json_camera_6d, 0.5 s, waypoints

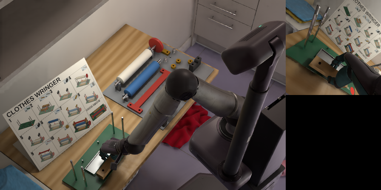R -133 270 1687, 0 61 79, -85 -42 33, 28, tips 15 24 124, 23 67 126, 6 67 125, -10 43 56, -22 41 51. Base. Camera 1534, 0 -63 -78
{"arm": {"position": [-0.133, 0.270, 1.687], "rotation": [-0.529, 0.674, -0.516, -0.849, -0.417, 0.326], "gripper": 0.028, "thumb": [0.015, 0.024, 0.124], "index": [0.023, 0.067, 0.126], "middle": [0.006, 0.067, 0.125], "ring": [-0.010, 0.043, 0.056], "little": [-0.022, 0.041, 0.051]}, "base": [0.000, 0.000, 0.000]}

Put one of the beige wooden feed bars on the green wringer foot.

{"arm": {"position": [-0.134, 0.276, 1.695], "rotation": [-0.529, 0.674, -0.516, -0.849, -0.417, 0.325], "gripper": 0.013, "thumb": [0.017, 0.048, 0.117], "index": [0.022, 0.055, 0.122], "middle": [0.006, 0.056, 0.120], "ring": [-0.010, 0.043, 0.056], "little": [-0.021, 0.041, 0.051]}, "base": [0.000, 0.000, 0.000]}
